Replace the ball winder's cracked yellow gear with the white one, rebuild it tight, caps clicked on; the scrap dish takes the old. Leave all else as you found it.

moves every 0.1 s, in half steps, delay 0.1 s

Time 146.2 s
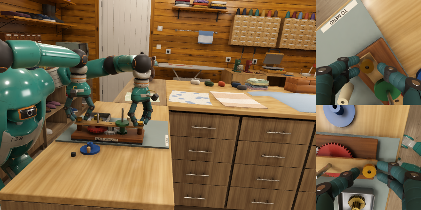C517 R428584467500600500402500478029t500476645i512523647m488522646e395520400 L490584466500600500446500416031t500524646i512477647m488477647e449537528

R499500503500384500500e510522497 L502500499500384500500
R498500501500384500500 L502500499500384500500
R498500501500384500500e508518499 L502500499500384500500
R498502501500384500500e506514498 L503500501500384500500
R498500501500384500500 L501500502500384500500
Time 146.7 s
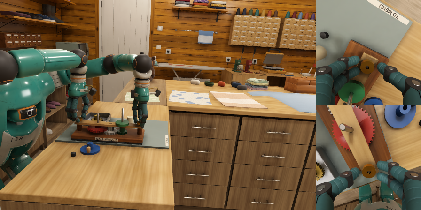C517 R427584467500600500475500403029t500476645i512523647m488523646e398527398 L490584467500600500550500414031t500524646i512477647m488477647e449535528

R498500501500384500500 L501500502500384500500e496486499
R497500499501384502500 L501500502500384500500
R499500498501384502500e508522499 L501500502500382500500
R499500498500384500500 L501500502500382500500
R497500499502384499500 L501500502500384500500
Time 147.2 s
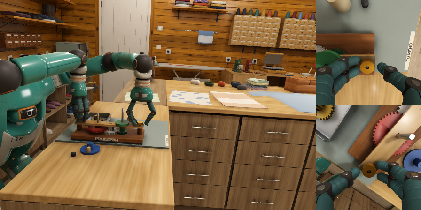C517 R427584467500600500574500433029t500476645i512523647m488523646e400533398 L490584467500600500600500505031t500524646i512477647m488477647e448532528

R499500498500384500500e506520498 L498500501500384500500
R499500498500384500500 L498500501500384500500
R500500500500382500500 L499500503500384500500
R501502497500382500500 L499500503500384500500
R501500497500390500500e504516501 L498500501500390500500
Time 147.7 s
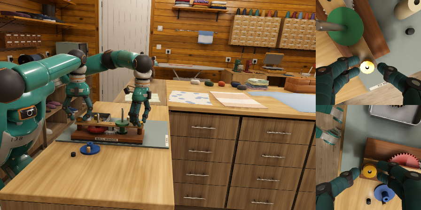C517 R427584467500600500594500535029t500476645i512523647m488523646e402539398 L490584467500600500541500591031t500524646i512477647m488477647e447530528

R500500500500428500500 L498500501500428500500
R500500500501472502500 L500500500500472500500
hold
hold
R501500502500502500500t500503500i500496500m500497500 L499500498500502500500t500496500i500504500m500504500
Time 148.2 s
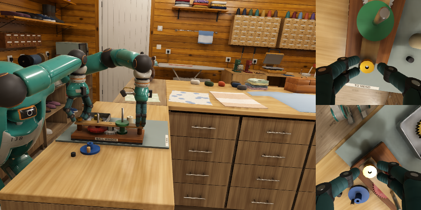C517 R427584466500600500562500579029t500476645i512523647m488523646e403542398 L490584468500600500488500599031t500524646i512477647m488477647e446528528

R499500503499504498500t500505500i500494500m500496500 L497500499500504500500t500495500i500506500m500505500
Lt500495500m500505500
R500500500500504500500t500505500i500494500m500496500 L500500500500504500500t500495500i500506500m500505500
Rt500505500i500494500m500496500 L502500499500504500500t500495500i500506500m500505500
R500500500500506500500t500505500i500494500m500496500 L500500500500506500500t500495500i500506500m500505500
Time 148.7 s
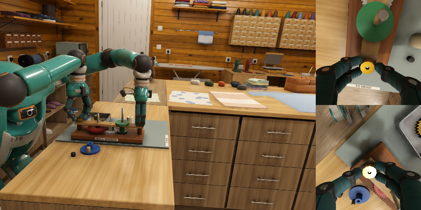C517 R427584467500600500564500577020t500481645i512517647m488519646e403542398 L490584467500600500491500600020t500519646i512482647m488482647e446529528

R500500500500512500500t500499500i500499499m500496500 L500500500500512500500t500499500i500501500m500501500
R500500500500526500500t500504498i500496498m500498499 L501502502500524500500t500494497i500505498m500504498
R500500500500560500500t500510496i500492497m500494498 L503502501500558500500t500488495i500509496m500509496
R500500500500592500500t500516494i500488496m500491497 L502500499500592500500e502506499
R500500500500606500500i500488495m500490496e493478498 L502500499500608500500
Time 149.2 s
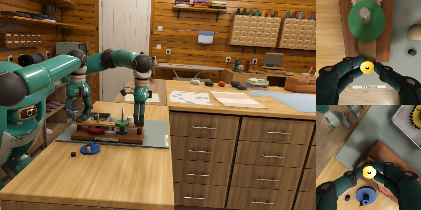C517 R427584467500600500581500559015t500483645i512515647m488516646e403541398 L490584467500600500515500599015t500517645i512485647m488484647e447529528

R501500502500610500500t500515494i500488495m500489496 L502500499500610500500i500509497
R501500502498610501500 L501500497500610500500t500489496m500509497
R501500502500610500500e492474502 L501500497500610500500
R501498502500610500500 L501500497500610500500
R500498500500610500500t500510496i500492497m500493498 L499500498500610500500t500488495i500510496
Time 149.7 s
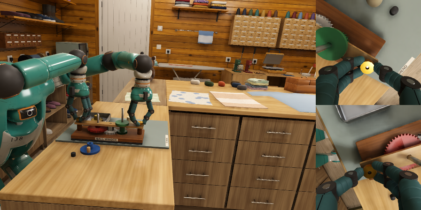C517 R427584467500600500593500462013t500484645i512514646m488516646e401535398 L490584467500600500592500539014t500516645i512485647m488485646e448532528

R500500500500610500500 L499500498500612500500
R500500500500610500500 L499500498500612500500m500510497e500502500
R500500500498610501500t500511496i500490497m500492497 L499498496499610498500
R500500500498612501500t500512495i500489496m500491496e491474505 L499498496499610498500
R500500500500610500500t500514494i500488496m500490496 L497500499500610500500t500487495
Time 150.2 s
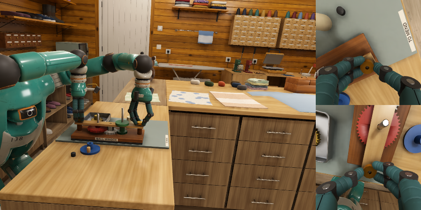C517 R427584467500600500515500401014t500484645i512515647m488516646e399529398 L490584467500600500580500440014t500516645i512485647m488485647e448534528

R500500500500610500500i500487495m500489496 L497500499500610500500i500511496m500511496
R500500500500610500500e488468508 L497498499500610500500t500486494i500512495
R500500500500610500500 L497498499500610500500m500512495
R499500498500610500500 L498500501500610500500
R499498498500610500500 L498500501500610500500
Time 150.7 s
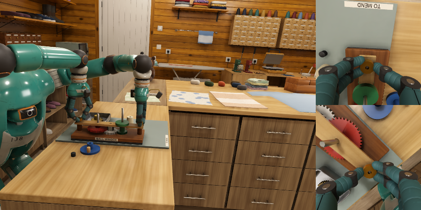C517 R428584467500600500422500437013t500484645i512514647m488516646e396522400 L490584466500600500490500401014t500516645i512486647m488485647e449536528

R500500500498610501500 L498498501500610500500
R500500500498612501500t500513495i500489496m500491497e485468513 L498498501500612500500
R498500501500610500500t500511496i500491497m500493498 L498498501500612500500
R498500501499610498500t500512495i500490496m500491497 L499498503500610500500
R498500501500610500500t500513494i500489496 L499498503500610500500e501498502
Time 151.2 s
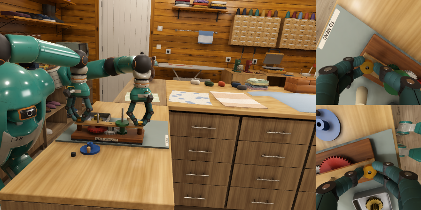C517 R428584466500600500406500535014t500484645i512514647m488515646e392514402 L489585467500600500409500459013t500516645i512486646m488485646e450538528

R498500501500610500500t500515494i500488496m500490496 L499498503500610500500
R498500501500610500500e492486507 L501498502500610500500
R498500501500602500500 L501498502500602500500
R500500500500564500500 L501498502500564500500
R500500500498524501500t500513495i500490496m500492497 L500498500500524500500
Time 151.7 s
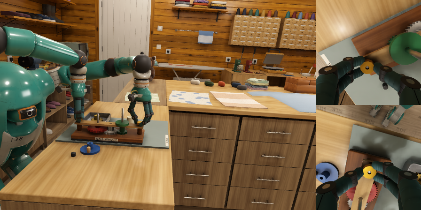C517 R427584466500600500480499598013t500484645i512514647m488515646e389508404 L489585467500600500416500555013t500516645i512486646m488485646e450539529

Rt500510496i500492497m500493498
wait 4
L498496501
hold
hold
R500500500499498498500t500505498i500496499m500496499 L500496500500498500500t500493497i500506498m500506498
R500500500500490500500t500499500i500499500m500499500 L500496500500490500500t500499500i500501500m500501500
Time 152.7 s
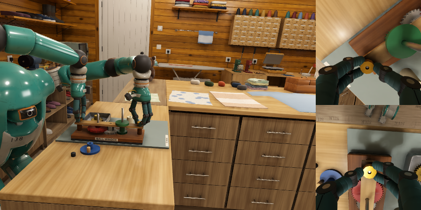C517 R427584466499600500490500600014t500484645i512514647m488516646e389508405 L489585467500600500423500563013t500516645i512486646m488485646e450540529

R501498502500468500500t500498500i500501500m500502500 L498496501500468500500t500501500i500498500m500498500
R503498501500444500500t500498500i500503500m500503500 L497496499500444500500t500503500i500497500m500497500
R502500499502416499500t500497500i500504500m500504500 L499498498500416500500t500504499i500496499m500497499
R500500500502394499500t500494500i500508499m500507500 L500500500500394500500t500506500i500493500m500495500
R501500502500386500500t500494500i500506499m500504500 L500502500500386500500i500493500m500495500
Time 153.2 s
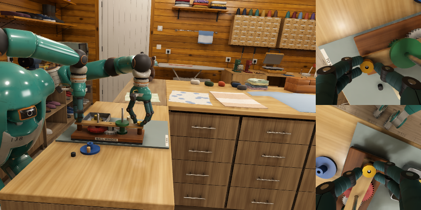C517 R428584466500600500460500592019t500481646i512517647m488518646e391511403 L489584467500600500407500536019t500519645i512483647m488481647e450539529

R501500502500384500500t500497500m500503500 L501502497500384500500i500496500m500497500e496490499
R501500502500384500500i500501500 L501500497500384500500
R501500502500384500500 L501500497500384500500
R501502502500384500500e513528494 L502502499500384500500
R501500502500384500500 L502500499499384498500
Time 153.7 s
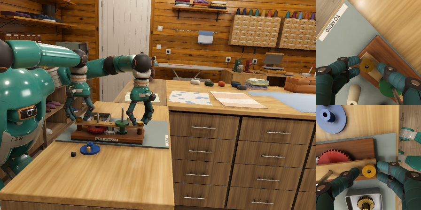C517 R428584467500600500400500497030t500476646i512523647m488523646e395520400 L489584467500600500431500428029t500524645i512477647m488477647e449537528

R499500503500384500500 L502498499499384498500
R499500503500384500500e509522495 L500500500498384501500
R498500501500384500500 L502502499498384501500
R498500501501384502500 L503500501500384500500e495484497
R498502501501384502500 L503500501500384500500
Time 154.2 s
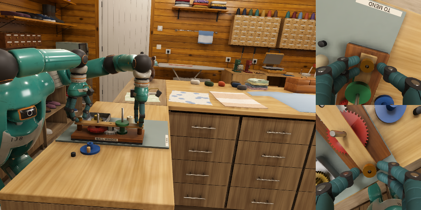C517 R428584467500600500447500415030t500476646i512523647m488523646e398527399 L490584466500600500522500402029t500524645i512477647m488477647e449536528

R498500501502384499500 L501498502500384500500
R498500501502384499500e507524496 L501500502500384500500
R497500499500384500500 L501500502500382500500
R497500499500384500500 L501500502500382500500
R499500498500384500500e507518502 L501500502498384501500
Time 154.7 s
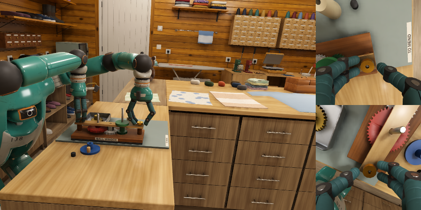C517 R427584467500600500559500420030t500476646i512523647m488523646e401534398 L490584467500600500599500486029t500524645i512477647m488477647e448533528

R499500498500384500500 L499500503498384501500
R499500498500384500500 L498500501500384500500
R499502498500384500500 L498500501500384500500
R499500498500384500500e497494499 L498500501500384500500
R500500500501382502500 L499500503500384500500
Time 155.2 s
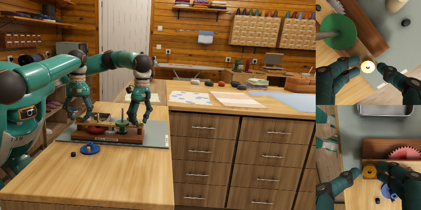C517 R427584467500600500600500505030t500476646i512523647m488523646e403541398 L490584467500600500567500574029t500524645i512477647m488477647e447530528

R502498499501392502500e499502498 L498498501500392500500
R502502499500432500500 L500500500498432501500e497490497
L500500500500476500500
R498498501500496500500 L500498500500496500500
hold
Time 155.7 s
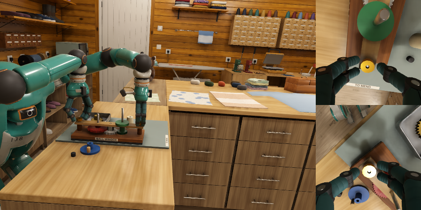C517 R427584467500600500562500578030t500476646i512523647m488523646e402539398 L490584467500600500488500599029t500524645i512477647m488477647e446527528

Rt500505500i500496500m500496500 Lt500496500i500504500m500504500
R500500500500502500500i500495500m500495500 L500500500500502500500t500495500i500505500m500505500
R499502498500504500500t500505500i500495500 L500500500500504500500t500495500m500505500
Rt500505500i500495500m500495500 Lt500495500i500505500m500505500
R500500500500504500500t500505500i500495500m500495500 L500500500500504500500t500495500i500505500m500505500
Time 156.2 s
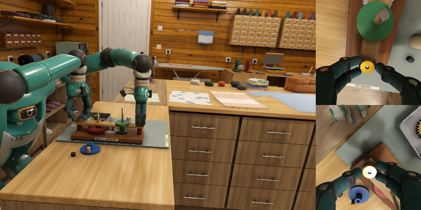C517 R427584466500600500563500578021t500480646i512519647m488519646e402540398 L490584467500600500489500599021t500519645i512481647m488481647e446528528

R500500500500504500500t500505500i500495500m500499500 L500500500500504500500t500495500i500505500m500505500
R500500500500506500500t500503499i500498499m500498499 L500500500500506500500t500500499i500505500m500500499
R500500500500512500500t500508496i500494497m500494497 L500500500500512500500t500494497i500504498m500505498
R500500500500524500500t500513494i500490496m500489496 L501502502500526500500t500488495i500507497m500509497
R498500501500558500500t500515493i500489496m500488496 L501500502500558500500t500486494i500509496m500511496
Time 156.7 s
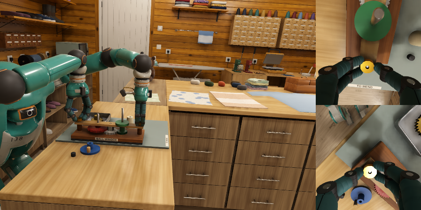C517 R427584466500600500566500575016t500483646i512517647m488518647e402539398 L490584467500600500494500600017t500518646i512484647m488483647e446528528

R499500503500592500500i500489496 L502500499500592500500t500489496i500507497m500508497
R499498503500608500500 L502500499500606500500
R501498502500610500500 L502498499500610500500
R501500502500610500500 L501500497500610500500
R501500502500610500500e490470501 L501500497500610500500
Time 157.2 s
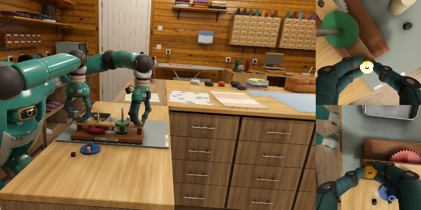C517 R427584467500600500600500502014t500485645i512515646m488516646e401536397 L490584467500600500569500572014t500516645i512484646m488484646e447531528

R500498500498610501500 L499498498500612500500
R500498500498610501500 L499498498500610500500
R500500500500612500500 L499500498502610499500e499502498
R500500500499612498500 L499500498502610499500
R500498500498610501500 L497498499500610500500
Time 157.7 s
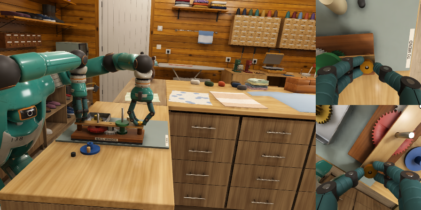C517 R427584467500600500553500415014t500485645i512515646m488516646e399529398 L490584467500600500598500478014t500516645i512485646m488484646e448533528

R499500498500610500500 L497498499500610500500
R499500498500610500500e489474504 L497500499500612500500
R499498498500610500500 L497498499500612500500i500508497m500509497
R499498498498610501500 L498498501500610500500
R499500498498610501500 L498500501500610500500
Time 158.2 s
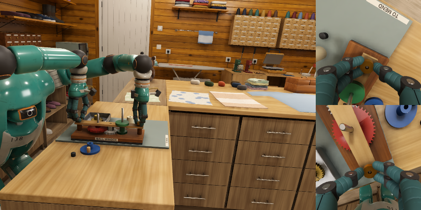C517 R428584467500600500454500411014t500485645i512515646m488516646e397523399 L490584466500600500530500405014t500516645i512485646m488484646e449536528

R497500499500610500500e486468509 L498498501500610500500
R497498499500610500500 L499498503500610500500
R497500499500610500500 L499500503500610500500t500488495i500509497m500510497
R497500499500610500500 L499498503500610500500t500487495
R497498499500610500500e483468514 L499498503500610500500t500485494i500510496m500511496
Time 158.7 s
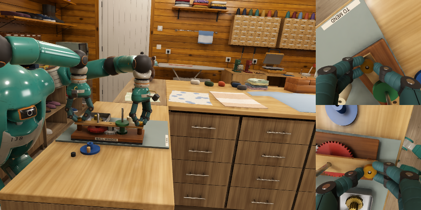C517 R428584467500600500400500494014t500484645i512515646m488516646e393515401 L490584467500600500434500425014t500516645i512485646m488484646e450538528

R497500499498610501500 L499500503500610500500
R496500499498610501500e488480510 L501498502500610500500t500490496i500507497m500508497e499498504
R497498499500610500500e493490504 L501498502500610500500
R497500499500610500500e497498499 L501498502500610500500t500489495i500508497m500509497
R496500501500602500500 L501498502500604500500t500487495i500509497m500510497
